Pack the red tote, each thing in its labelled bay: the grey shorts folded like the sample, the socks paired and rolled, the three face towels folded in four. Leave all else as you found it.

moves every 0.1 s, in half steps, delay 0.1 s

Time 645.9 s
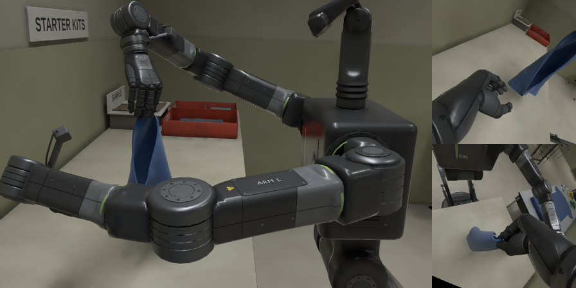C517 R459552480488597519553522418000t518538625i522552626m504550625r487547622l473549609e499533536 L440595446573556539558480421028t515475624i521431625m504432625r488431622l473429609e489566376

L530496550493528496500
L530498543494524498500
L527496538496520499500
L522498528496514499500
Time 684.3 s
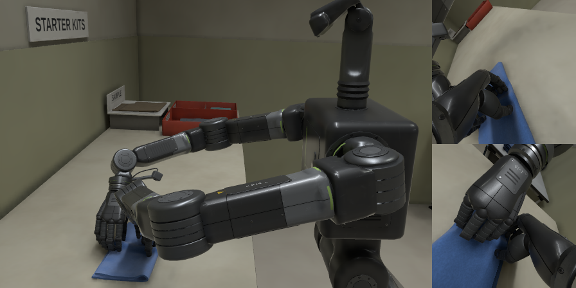C517 R437645485499600497494497400035t515520625i521571625m504570626r487570622l472570609e502582547 L460645482500600503494503400033t514479625i521432626m504430625r487430621l472426609e487577389

Rt500507499i500494500m500494500r500495500l500495500 Li500505500m500505500r500505500l500505500
Rt500507499i500494500m500494500r500495500l500495500 Li500505500m500505500r500505500l500505500
Rt500507500i500494500m500494500r500495500l500495500 Lt500496500i500505500m500504500r500505500l500505500
Rt500505500i500494500m500494500r500495500l500495500 Lt500496500i500506500m500504500r500505500l500505500
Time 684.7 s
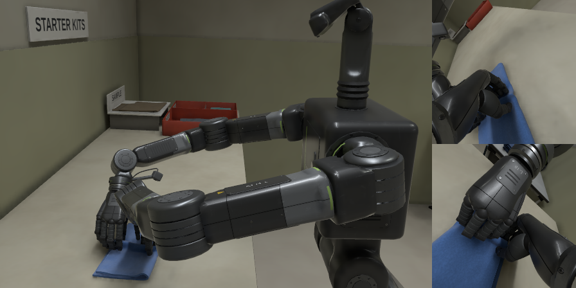C517 R438645485499600497494497400023t515526625i521564626m504563626r487564622l472563609e502582547 L460645482500600503494503400022t515474624i521439626m504436625r487436622l473432609e487577389

Rt500506500i500494500m500494500r500495500l500495500 Lt500495500i500506500m500504500r500505500l500506500
Rt500507499i500493499m500494499r500495500l500495500 Lt501494500i500506500m500504500r500505500l500506500
Rt500508499i500492499m500494499r500495500l500495500 Lt501494500i500507499m500505500r500505500l500506500
Rt499503499i500493499m500494499r500495500l500495500 Lt501497500i500508499m500505500r500506500l500506500
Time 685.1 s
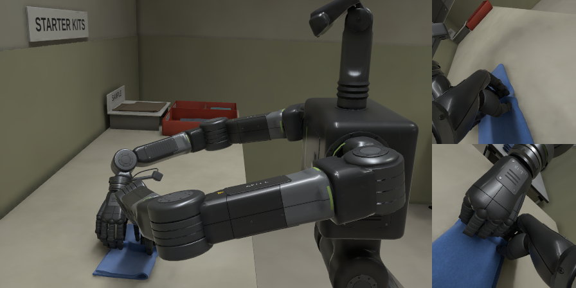C517 R438645485499600497494497400013t516530625i521559626m504557626r487558622l472557609e502582547 L460645482500600503494503400016t514473625i521444626m504440625r487442622l472439609e487577389

Ri500493499m500494499r500494500l500495500 Li500503499m500505500r500506500l500506500
Ri500493499m500496499r500494500l500495500 Lm500506500r500506499l500506500
Ri500493498m500499499r500494500 Lm500506499r501507499l500506500
Rt500510498i499495498m500497499 Li500502499m500507499
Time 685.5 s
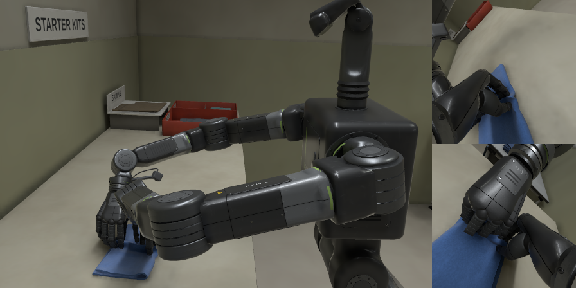C517 R438645485499600497494497400010t516529625i521554626m504553626r487551622l472551609e502582547 L460645482500600503494503400013t514473625i521446626m504445626r487447622l472447610e487577389

Rt501519495i499491496m500494498 Lt501490498i500504499m500502499
Rt502526491i498487494m500492496 Lt502482495i499508497m500504497
Rt501525491 Lt503474492i499512495m500506496r500503499
Rm501493497 Lt503473491i499513495
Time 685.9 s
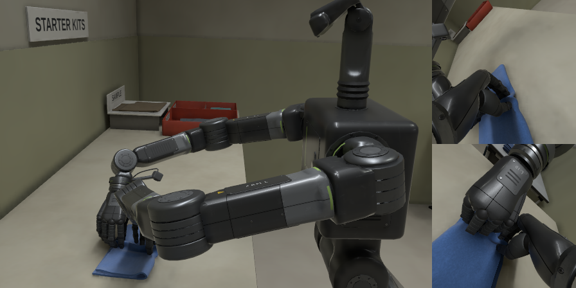C517 R438645485499600497494497400006t517532625i521553626m504552626r487547622l472549609e502582547 L460645482500600503493503400010t514471625i521447626m504447626r487450623l472451610e487577389

Lm500507497
Rt501523492i500486495
Lt503475491i498513495r501505498
Rm501493497 Lm501507497
Rt501524491i500485494 Lt503474491
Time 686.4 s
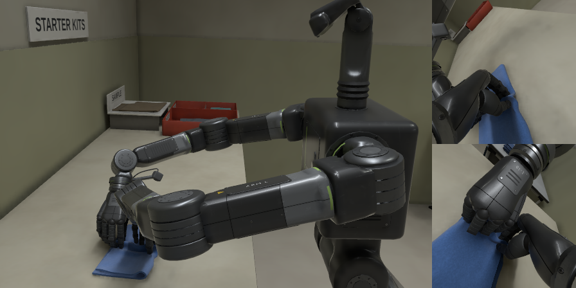C517 R438645485499600497495497400005t517533625i520553626m504552626r487547622l472549609e502583547 L460645482500600503494503400007t514469625i521448626m503447626r487451623l472451610e487577389

Rm500492496 Li500514494m501508497
hold
hold
Li497513495r501504498
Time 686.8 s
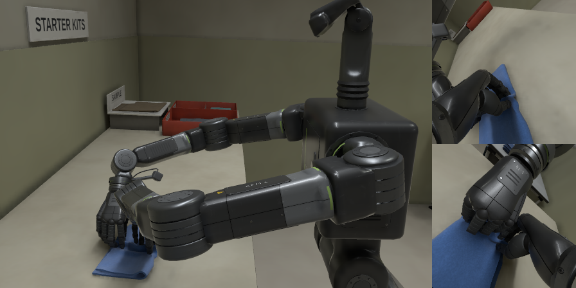C517 R438645485499600497494497400004t518533625i523552626m503551625r487547622l472549609e502582547 L460645482500600503494503400006t514469625i524449626m504448626r487452622l472451610e487577389

Rm501493497
hold
Lt503473491
Li497514494m501508496
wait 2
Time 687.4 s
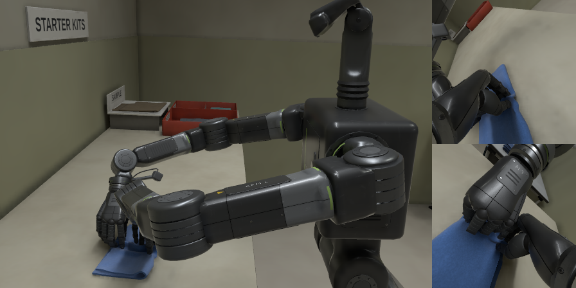C517 R438645485499600497494497400004t518533625i523552626m503551625r487547622l472549609e502582547 L460645482500600503493503400006t514469625i521449626m504448626r487452622l472451610e487577389

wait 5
R502500501 L504502495
R502492501 L504494495498498499500
R502482501 L503484497
R503470499500498500500 L503472497500496500500
